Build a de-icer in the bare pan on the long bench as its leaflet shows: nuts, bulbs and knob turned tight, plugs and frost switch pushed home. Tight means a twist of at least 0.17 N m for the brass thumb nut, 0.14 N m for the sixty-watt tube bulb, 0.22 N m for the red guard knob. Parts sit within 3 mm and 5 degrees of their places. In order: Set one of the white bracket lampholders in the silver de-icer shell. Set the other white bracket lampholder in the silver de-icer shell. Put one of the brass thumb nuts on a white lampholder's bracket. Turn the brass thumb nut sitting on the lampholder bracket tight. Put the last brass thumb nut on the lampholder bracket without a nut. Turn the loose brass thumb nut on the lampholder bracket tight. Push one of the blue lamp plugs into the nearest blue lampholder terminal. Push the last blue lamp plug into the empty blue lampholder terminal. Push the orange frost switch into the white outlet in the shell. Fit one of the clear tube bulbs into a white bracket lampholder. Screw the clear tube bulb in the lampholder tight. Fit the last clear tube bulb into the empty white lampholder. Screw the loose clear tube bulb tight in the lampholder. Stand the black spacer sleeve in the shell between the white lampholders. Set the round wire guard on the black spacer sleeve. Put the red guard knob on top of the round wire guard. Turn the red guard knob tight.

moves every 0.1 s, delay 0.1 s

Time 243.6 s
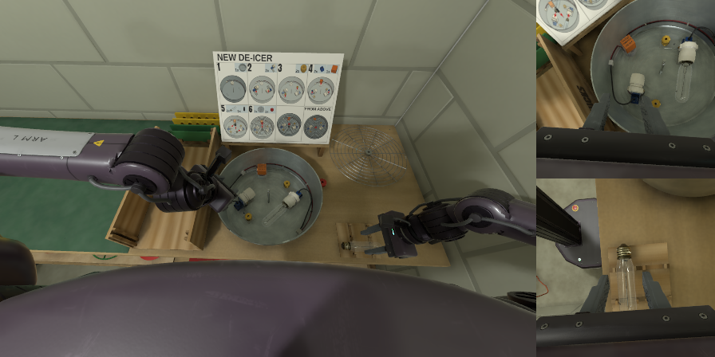C560 R578656287462593501503500600046e636545237 L475623319517584552574524438043e390557286

L488499502e491543472
L488500502501499499500e493535473
L491498501501499499500e496527478
L491498501e497523480
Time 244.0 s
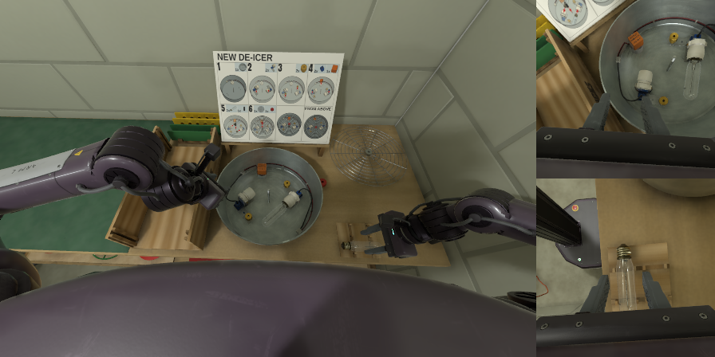C560 R578656287462593501503500600046e636546237 L471623320517583553575523438043e386573275

L491498502500499499500e497519481
L491499501e496515482
L491499501501499499500e497513482
L492498501e497512483
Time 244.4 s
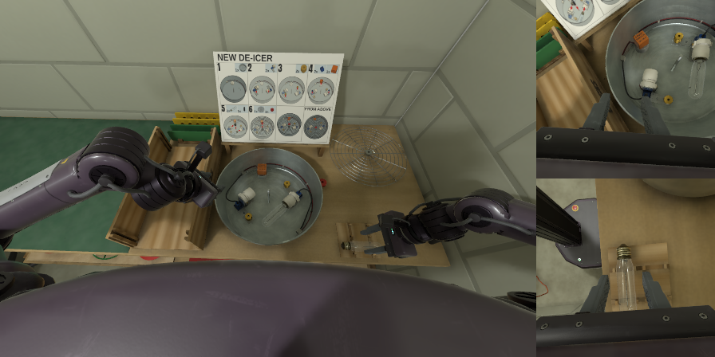C560 R578656287462593501503500600046e636546237 L467622321518583553576522439043e385580266

L492498501500500499500e499512484
L491498501500500498500e501511482
L487497501500499498500e499514476
L480496502500499497500e501516467
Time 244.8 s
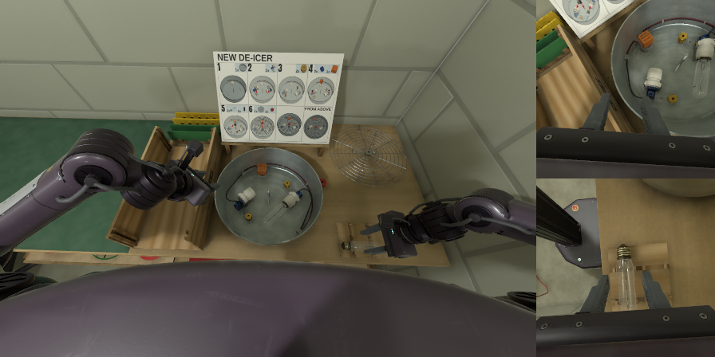C560 R578656287462593501503500600046e636546237 L463622322519583553577521440043e385585257

L475496502500498497500e495503464
L474496502501498497500e489486466
L473494504501499497500e491486467
L467494506500498496500e499498466
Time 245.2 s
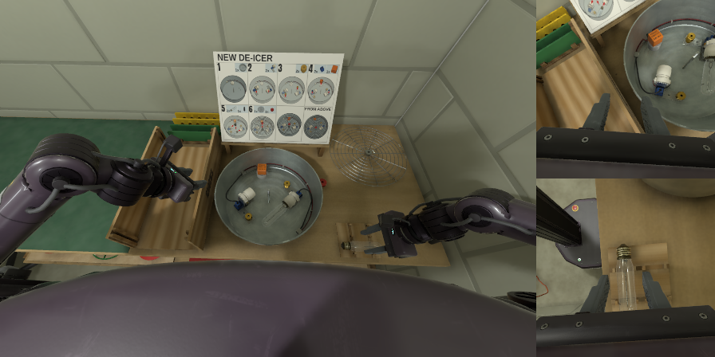C560 R578656288462593501503500600046e636546237 L453620323522582553579517441043e381583241

L462493508500498495500e502501466
L456493508500498494500e501496468
L451492508500497494500e499490472
L449490509500497494500e498489479
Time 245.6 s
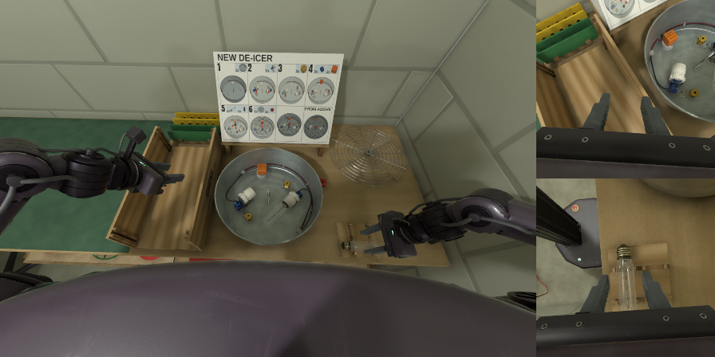C560 R578656288462593501503500600046e636546237 L435617327527580553582510443043e382582227

L450490509500497494500e498490487
L456492509500497494500e497490493
L463493507500498496500e497492498
L474495504500499497500e498496501
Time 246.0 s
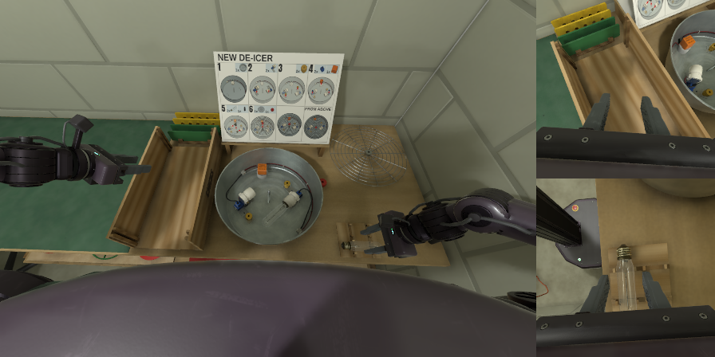C560 R578656288462593501503500600046e637546237 L414614331532577555585502447043e381578223

L484497502
L492498501
hold
hold
